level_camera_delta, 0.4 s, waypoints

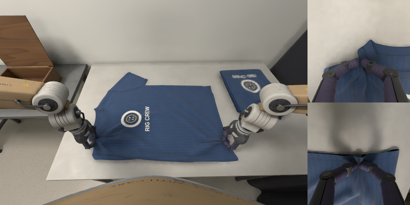R 332 589 200, 0 100 1, 1 1 -100, 1, tips 0 -10 144, 0 8 143. L -278 589 203, 0 100 0, -1 0 100, 1, tips 0 11 144, 0 -7 143. Base. Head 0 54. Camera 605, 0 81 58, 100 0 0

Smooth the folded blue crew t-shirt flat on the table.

R500490502500500500499t500526484i500465476 L500491501500500500499t500474484i500534477 B500500500
